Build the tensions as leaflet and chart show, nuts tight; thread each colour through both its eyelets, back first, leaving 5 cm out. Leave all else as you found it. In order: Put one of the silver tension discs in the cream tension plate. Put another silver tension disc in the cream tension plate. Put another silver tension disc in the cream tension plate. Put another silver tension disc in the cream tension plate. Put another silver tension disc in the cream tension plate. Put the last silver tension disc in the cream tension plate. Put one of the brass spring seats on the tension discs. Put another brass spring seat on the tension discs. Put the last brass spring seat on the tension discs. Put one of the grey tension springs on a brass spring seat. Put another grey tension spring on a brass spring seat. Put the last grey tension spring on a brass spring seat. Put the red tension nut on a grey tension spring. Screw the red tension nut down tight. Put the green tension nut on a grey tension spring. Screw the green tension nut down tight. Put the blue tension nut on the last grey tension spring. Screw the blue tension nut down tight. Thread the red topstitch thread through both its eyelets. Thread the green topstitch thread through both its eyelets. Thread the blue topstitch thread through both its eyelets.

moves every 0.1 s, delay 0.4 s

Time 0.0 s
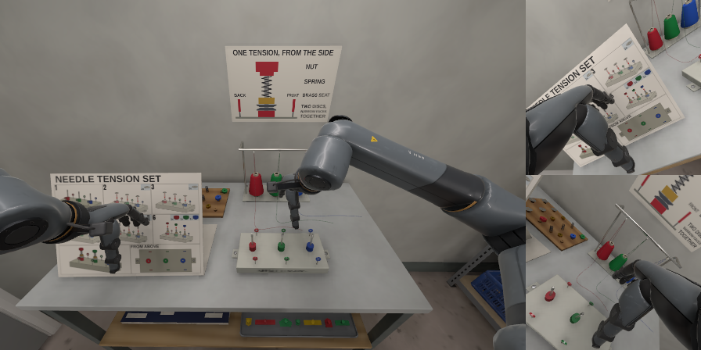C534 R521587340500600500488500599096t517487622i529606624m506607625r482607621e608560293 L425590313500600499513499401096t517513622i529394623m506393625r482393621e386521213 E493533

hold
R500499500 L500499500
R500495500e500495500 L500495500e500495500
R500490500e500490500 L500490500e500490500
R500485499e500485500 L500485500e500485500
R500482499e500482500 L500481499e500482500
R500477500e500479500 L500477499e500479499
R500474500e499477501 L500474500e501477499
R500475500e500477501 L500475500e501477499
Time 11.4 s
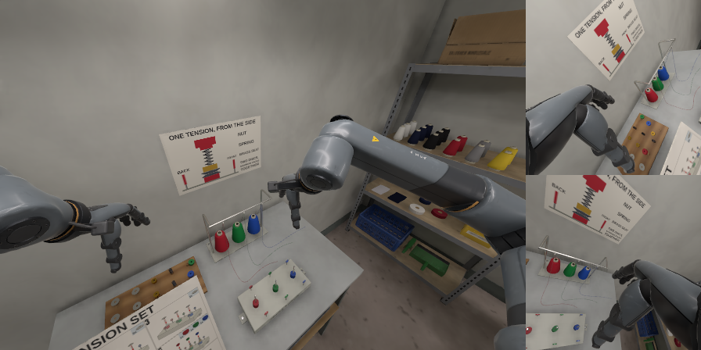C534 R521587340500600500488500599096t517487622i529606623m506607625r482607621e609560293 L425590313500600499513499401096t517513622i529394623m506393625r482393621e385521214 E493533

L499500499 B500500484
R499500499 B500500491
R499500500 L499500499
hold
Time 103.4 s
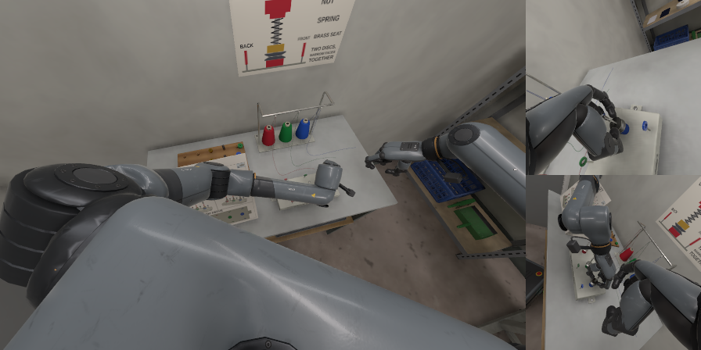C562 R600630324500600500414500551019t517522607i526571609m506544575r487540566e626568227 L569672333500600500448500415010t517473608i525438610m506455564r487458557e468607301 E522562

Lt500505501i501493500m500501503r500501503
Lt500503500m500501507r500501505
Lm500502507r500501505
Lt500500499m500500506r500501506
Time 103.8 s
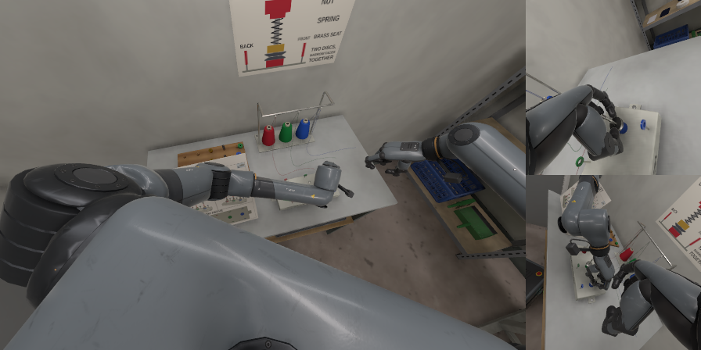C562 R600630324500600500414500551019t517522607i526571609m506544575r487540566e626568227 L569673333500600500448500415011t517474608i525437610m506455564r487458557e468607301 E522562

Lm500499505r500500505
L500498500r500500504
L500490500
L500480500m500500501r500500501
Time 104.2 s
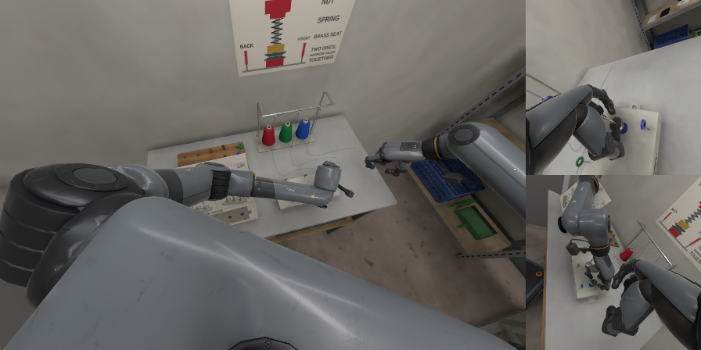C562 R600630324500600500414500551019t517522607i526571609m506544575r487540566e626568227 L569673333500600500448500415017t517477608i526430610m506457570r487460561e468607301 E522562

L500475500i500500499
L499473499
L499471500
L498470500500501500500e496494509
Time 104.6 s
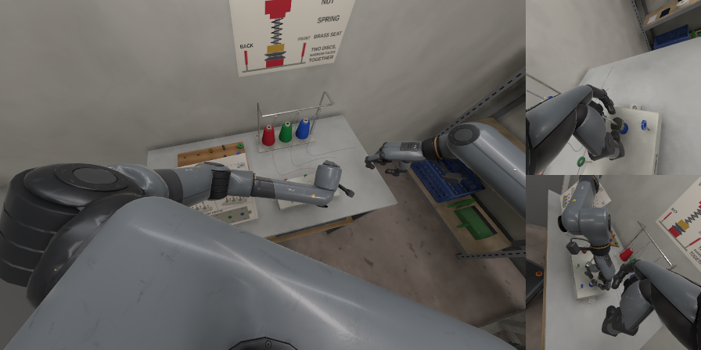C562 R600630324500600500414500551019t517522607i526571609m506544575r487540566e626568227 L569670333500600500448500415018t517477608i526430610m506456574r487460566e467607302 E522562

L489466501499503500500e486493513
L478463503498505500500t500498500i500502500
L462472505497507500500
L450485506496507500500
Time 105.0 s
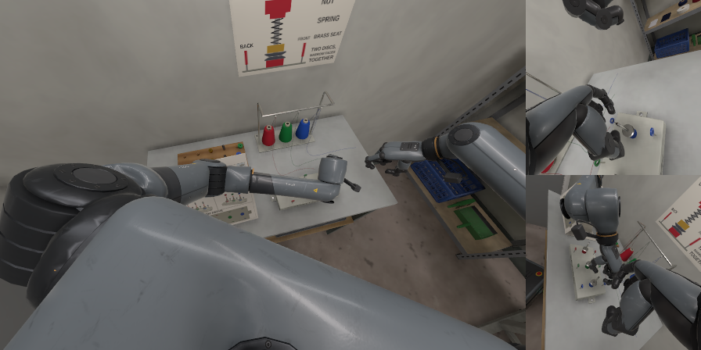C562 R600630324500600500414500551019t517522607i526571609m506544575r487540566e626568227 L569658333500600500448500415017t517477608i526430609m506456575r487460566e465605304 E522562

L444496508496506499500t500498500i500501500
L444501509496505499500t500499500e442490496
L445504510497504499500t500501500e443486494
L446504512497503499500t500501500e446482492
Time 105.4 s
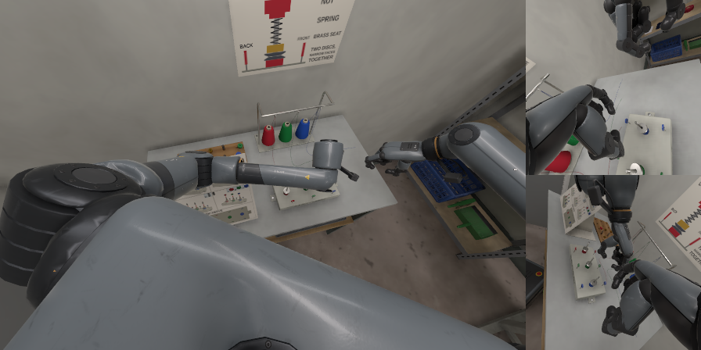C562 R600630324500600500414500551019t517522607i526571609m506544575r487540566e626568227 L557645334501600497441498419015t517476608i526432609m506456575r487460566e448603308 E522562

L446504514497503499500e449479490
L446502515498503499500i500499500e452474489
L446502516498502499500e456471489
L448502518498502499500e461468490
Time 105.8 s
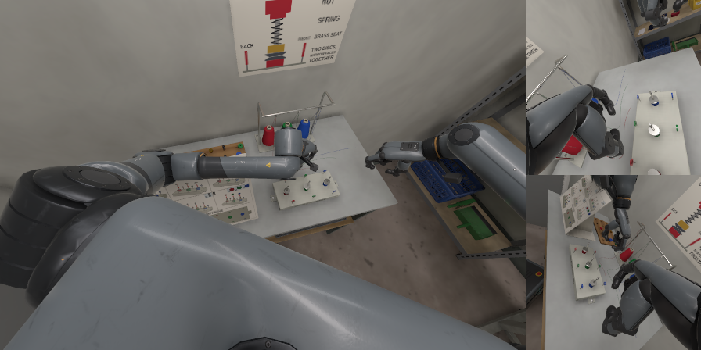C562 R600630324500600500414500551019t517522607i526571609m506544575r487540566e626568227 L533645338503600492435495424014t517475608i526432609m506456575r487460566e424598305 E522562

L449502519499502499500e466466490
L449502520500502500500e471463491
L449502521
L450503522500501500500
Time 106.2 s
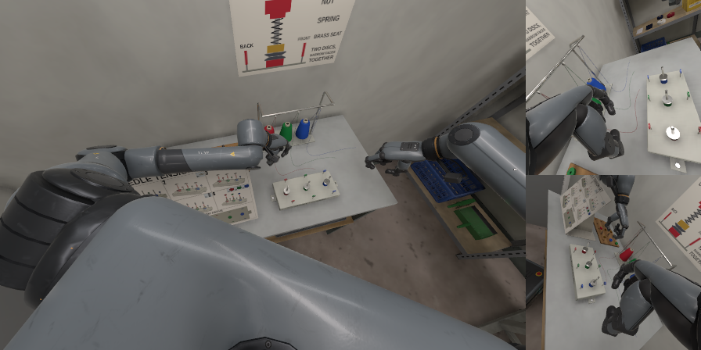C562 R600630324500600500414500551019t517522607i526571609m506544575r487540566e626568227 L510646345505599488433494426015t517476608i526432609m506456575r487460566e405585300 E522562

L449504523501501500500
L451504522
L450505523502501501500
L451507524502501501500
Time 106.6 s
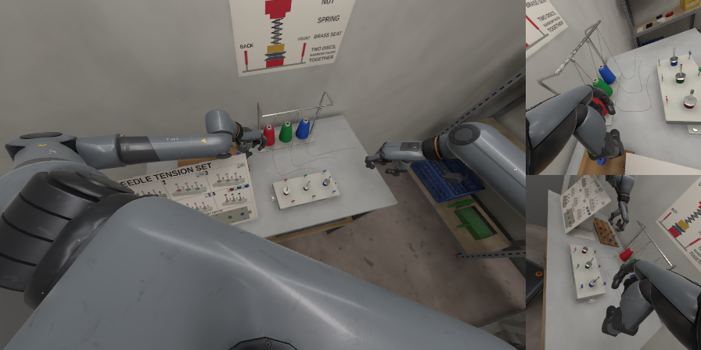C562 R600630324500600500414500551019t517522607i526571609m506544575r487540566e626568227 L488647353505599488431495428015t517476608i526432609m506456575r487460566e394569297 E522562

L451509525502501501500
L452511524503501501500
L453515523503501502500
L457520522504501502500
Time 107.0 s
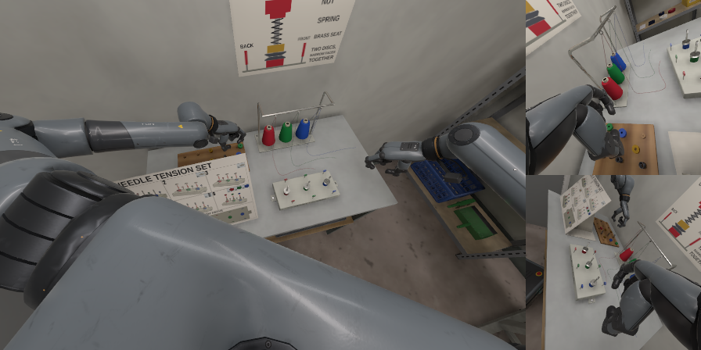C562 R600630324500600500414500551019t517522607i526571609m506544575r487540566e626568227 L466649363504599491430496429015t517476608i526432609m506456575r487460566e390557295 E522562

L465527518505501503500
L475532512505501503500
L487530506
L496524502
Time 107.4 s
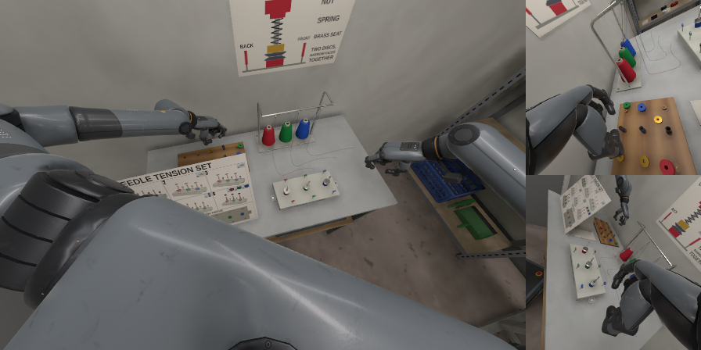C562 R600630324500600500414500551019t517522607i526571609m506544575r487540566e626568227 L445655374503600495429498430015t517476608i526432609m506456575r487460566e391556297 E522562

L500513500
L500504500
hold
hold
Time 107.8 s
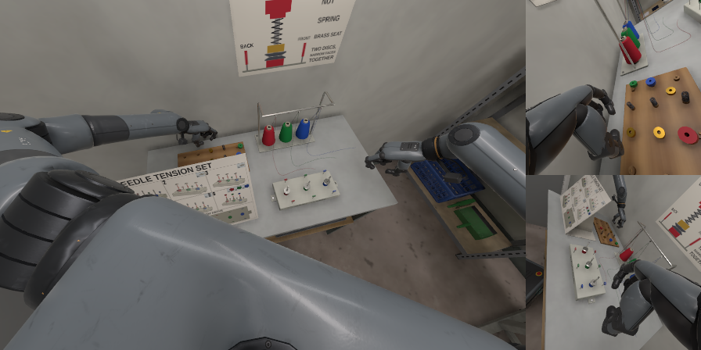C562 R600630324500600500414500551019t517522607i526571609m506544575r487540566e626568227 L436667379500600500428500431015t517476608i526432609m506456575r487460566e393566297 E522562

L501509499
L502518498
L502521498500499501500
L501519499
